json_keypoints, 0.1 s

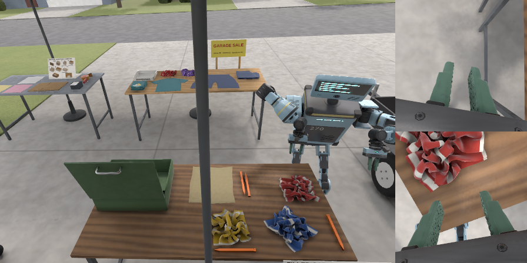R 407 -235 221, 17 0 -98, -2 -100 -1, 50. L 486 202 212, 47 0 -88, -3 -100 -1, 21. Base. Camera 1761 -565 1265, -80 -20 -56, -21 98 -5
{"right": {"points": [386.0, -235.7, 339.6, 407.7, -200.4, 221.7, 406.0, -270.3, 221.1]}, "left": {"points": [429.5, 202.0, 317.8, 485.9, 181.1, 212.0, 487.1, 222.1, 212.5]}, "base": [0.0, 0.0, 0.000]}

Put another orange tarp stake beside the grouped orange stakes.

{"right": {"points": [386.1, -235.9, 339.5, 407.8, -200.7, 221.5, 406.1, -270.6, 221.1]}, "left": {"points": [429.5, 201.8, 317.8, 485.9, 180.8, 212.0, 487.2, 221.9, 212.5]}, "base": [11.5, 33.3, -0.040]}
